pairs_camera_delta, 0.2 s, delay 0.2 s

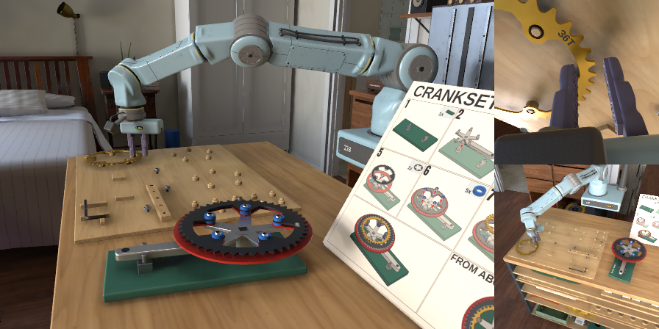R -301 -35 1118, 0 95 30, 100 3 -9, 22. Base. Camera 1156, 1 -96 -29

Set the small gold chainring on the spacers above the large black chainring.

position x=+0 y=+8 z=+2 | base forward=+0 left=+0 turn_left=+0.0
